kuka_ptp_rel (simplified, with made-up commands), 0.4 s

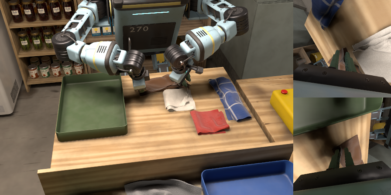R joints 112 28 -86 92 110 -93 -24, 453 -85 33, -42 16 -90, -91 -1 42, 16. L joints 126 17 -105 90 110 -103 -67, 444 117 36, -36 34 -87, 56 -67 -49, 18. Torso joints 369. Base. Camera 1527 -199 832, -78 10 -62, 14 99 -1

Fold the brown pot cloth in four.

R: PTP_REL {A1 2.07, A2 -0.16, A3 1.12, A4 -1.90, A5 1.76, A6 -2.49, A7 -0.76}
R: GRIP(19.0)
L: PTP_REL {A1 3.30, A2 -1.95, A3 -1.07, A4 -2.86, A5 3.15, A6 -0.58, A7 -1.80}
